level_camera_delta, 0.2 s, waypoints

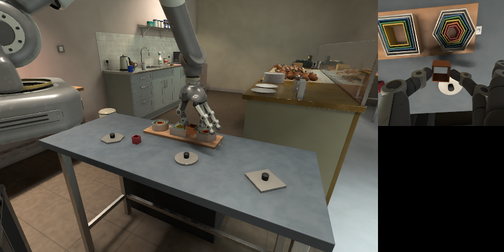R 15 313 788, 0 100 0, 83 0 -56, 35, tips 0 -31 176, 30 114 166, 0 28 178, -30 114 166. Base. Camera 1271, 0 38 93, 100 0 0

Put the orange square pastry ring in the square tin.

R480493548500494500486t500503499i500503497m500495498r500499501 B501500499
